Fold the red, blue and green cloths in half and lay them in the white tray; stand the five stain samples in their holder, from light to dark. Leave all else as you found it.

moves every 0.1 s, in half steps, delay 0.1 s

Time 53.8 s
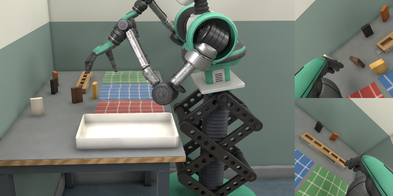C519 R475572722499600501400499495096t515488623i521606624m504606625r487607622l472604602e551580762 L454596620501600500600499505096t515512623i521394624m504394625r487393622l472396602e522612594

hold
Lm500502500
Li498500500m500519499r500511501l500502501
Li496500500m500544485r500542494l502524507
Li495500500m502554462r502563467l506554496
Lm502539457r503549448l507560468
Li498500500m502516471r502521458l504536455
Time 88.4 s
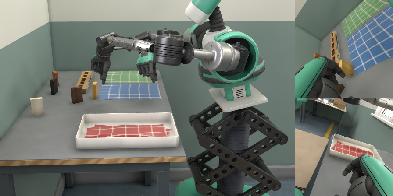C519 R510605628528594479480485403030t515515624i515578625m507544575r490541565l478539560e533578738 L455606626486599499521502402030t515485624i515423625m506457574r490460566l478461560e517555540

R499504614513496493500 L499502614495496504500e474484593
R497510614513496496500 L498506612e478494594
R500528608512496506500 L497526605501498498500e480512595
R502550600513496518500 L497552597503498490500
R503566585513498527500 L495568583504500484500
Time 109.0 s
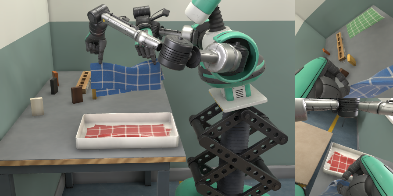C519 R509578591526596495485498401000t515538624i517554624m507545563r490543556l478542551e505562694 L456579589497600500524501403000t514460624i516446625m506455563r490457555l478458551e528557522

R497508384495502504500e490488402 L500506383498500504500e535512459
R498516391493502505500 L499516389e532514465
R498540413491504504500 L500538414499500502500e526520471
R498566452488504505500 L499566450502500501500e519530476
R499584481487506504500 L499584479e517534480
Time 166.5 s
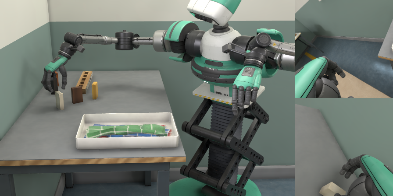C519 R405610607500600499421500439042t515518625i523575626m506575625r490540566l479539560e474575689 L576597508500600500553500585030t515484624i515422626m506456574r490460566l479461559e673568533

hold
hold
R502510510500506500500t500504500i500497500m500498500
R502520517500510500500t500506500i500494500m500496500
R503532515m500496500
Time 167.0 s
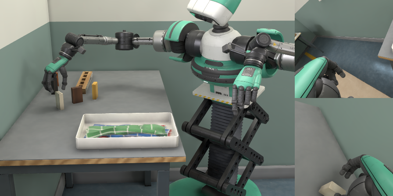C519 R405612609500600500419500441036t515521625i523572626m506573625r490540566l479539560e475575691 L576597508500600500553500585030t515484624i515422626m506456574r490460566l479461559e673568533

R503536508t500505500i500494500m500496500
R502538501t500505500i500494500m500496500
R500530500t500505500i500494500m500496500
R500518500t500505500i500494500m500496501
Rt500505500i500494500m500496501
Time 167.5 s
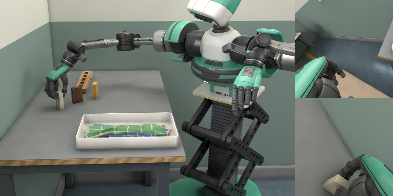C519 R405620609500600500419500442021t515529625i523563626m506567625r490540566l479539560e475576692 L576597508500600500553500585030t515484624i515422626m506456574r490460566l479461559e673568533

Rt500505500i500494500m500495500
Rt500500499i500498499m500494499
Rt500500499i500499499m500494499
Rm500495500
Rt501506499i500497499m500500499
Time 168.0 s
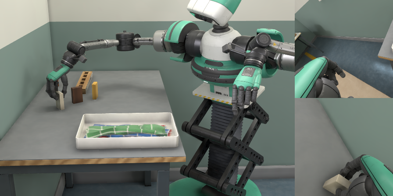C519 R405620610500600500419500442016t515529624i524560625m506559626r490540566l479539560e475576692 L576597508500600500553500585030t515484624i515422626m506456574r490460566l479461559e673568533

Rt501514497i499493498m500497498r500500498l500500498
Rt502521494i498490497m500494496r500500497l501500497
Rt502520493i498489496m500491496
R499496502t502520493r500500497l501501497
R500480504500502500500i498489496m499491496r500500497
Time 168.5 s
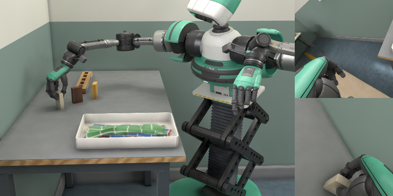C519 R405620610500600500419500442012t515532624i524559625m507560625r490540562l479539556e475576692 L576597508500600500553500585030t515484624i515422626m506456574r490460566l479461559e673568533

R502462513500504500500r500500497l500500498
R506450532500506500500r500500497l500500498
R508452554500510500500
R506468571500520500500r500501498l500501498
R503482581498528499500
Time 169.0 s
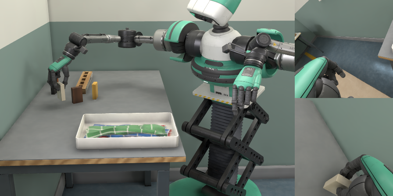C519 R407610619499600500414499449012t514532624i524559625m506560625r491540558l479540553e479572699 L576597508500600500553501585030t515484624i515422626m506456574r490460566l479461559e673568533

R503492594498534499500
R504494606500536500500t503519493r499501498l500501499
R502494614500536500500
R502494614500536500500e550472551
R503494612500536500500r500502499e552478547
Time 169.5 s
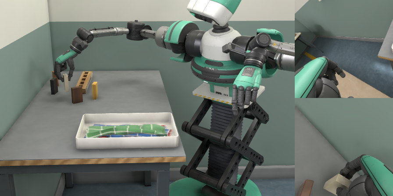C519 R407608646499600499403499477012t514532624i524559625m506560625r490541556l478541551e490564713 L576597508500600500553500585030t515484624i515422626m506456574r490460566l479461559e673568533

R505494608499534502500
R510496593500532500500
R519496573500528500500
R538496549500520500500
R556498531500512500500
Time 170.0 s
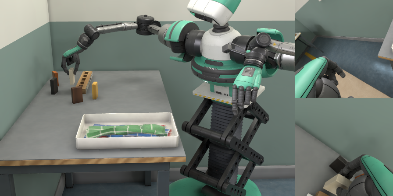C519 R412608667498600498400498503012t514532624i524559625m506560625r490543556l478541551e503558722 L576597508500600500553500585030t515484624i515422626m506456574r490460566l479461559e673567533

R555504515
R542512506
R522514500499502497500
R507510499
hold
